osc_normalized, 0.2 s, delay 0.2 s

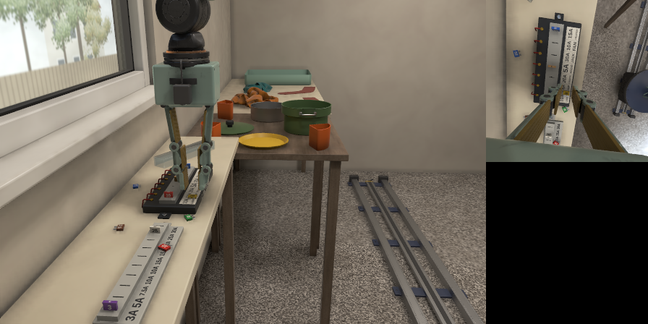R 901 -109 61, 0 0 -100, -100 2 0, 27. Camera 734 696 376, 7 -94 -33, -100 -7 -1

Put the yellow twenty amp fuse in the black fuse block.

[0.001, -0.017, -0.056, 0.000, 0.000, 0.000, 0.69]
